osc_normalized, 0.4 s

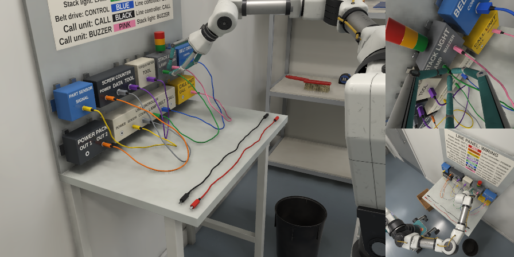R 806 -298 207, 73 8 -68, -67 -7 -74, 12, tips 0 -14 199, 10 6 198, -11 6 199. Base. Camera -56 759 584, 54 -73 -41, -81 -58 -4

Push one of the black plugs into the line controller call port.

[-0.310, -0.029, 0.193, 0.004, -0.017, 0.041, 0.79, 0.000, -0.007, 0.006, 0.020, 0.011, 0.006, -0.010, 0.004, 0.005, 0.000, -0.001, -0.001]
